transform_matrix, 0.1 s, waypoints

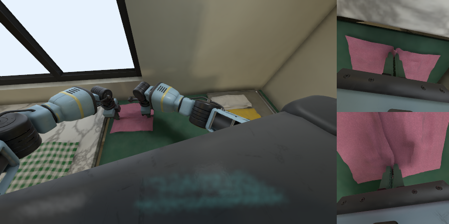R 532 -19 15, -1 0 -100, 97 -24 0, 6. L 572 173 13, 1 0 -100, 97 -24 1, 2. Base. Camera 112 -21 609, 56 -17 -81, -29 -96 0
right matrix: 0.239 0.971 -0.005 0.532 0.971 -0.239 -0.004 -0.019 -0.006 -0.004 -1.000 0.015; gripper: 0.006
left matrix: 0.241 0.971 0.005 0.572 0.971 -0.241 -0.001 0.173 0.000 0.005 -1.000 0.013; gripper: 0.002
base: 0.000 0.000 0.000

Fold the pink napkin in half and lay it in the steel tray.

right matrix: 0.235 0.972 0.000 0.533 0.972 -0.235 -0.001 -0.019 -0.001 0.000 -1.000 0.030; gripper: 0.005
left matrix: 0.240 0.971 0.006 0.572 0.971 -0.240 -0.008 0.173 -0.006 0.007 -1.000 0.029; gripper: 0.004
base: 0.000 0.001 0.001
